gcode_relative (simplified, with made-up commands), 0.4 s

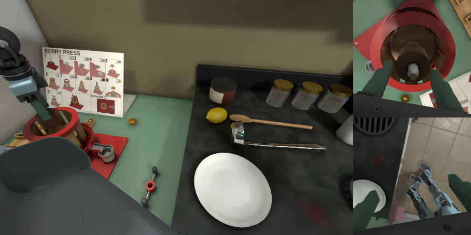R 348 -276 1226, 1 0 -100, -64 -76 -1, 110. L 267 607 1030, 0 0 -100, 39 92 0, 60. Base. Head 33 43. Camera 156 45 1371, 61 40 -68, 54 -84 0

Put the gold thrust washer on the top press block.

T2 G91 G1 X81.0 Y-26.5 Z-7.8 A0.0 B0.1 C0.3 S59.6
